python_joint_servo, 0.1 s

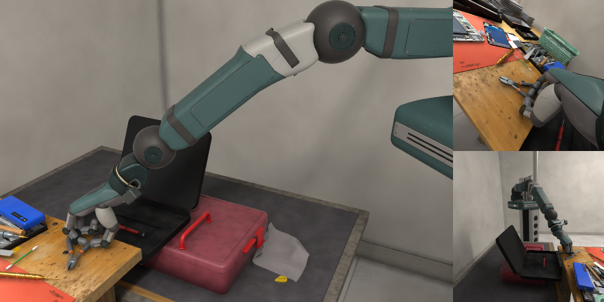R joints -76 80 49 10 17, 226 750 123, -15 12 -98, 47 88 4, 0, tips 19 38 104, 19 57 105, 6 43 69. Torso joints 621. Camera -467 709 616, 87 -28 -41, -31 -95 1
arm.servo_j([-1.321, 1.396, 0.863, 0.179, 0.297])
arm.gripper.move(0.000)
arm.move_thumb(0.019, 0.038, 0.104)
arm.move_index(0.019, 0.057, 0.105)
arm.move_middle(0.006, 0.043, 0.069)
torso.move(0.621)

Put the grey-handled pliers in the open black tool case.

arm.servo_j([-1.323, 1.417, 0.830, 0.204, 0.219])
arm.gripper.move(0.003)
arm.move_thumb(0.018, 0.034, 0.106)
arm.move_index(0.018, 0.060, 0.107)
arm.move_middle(0.006, 0.043, 0.066)
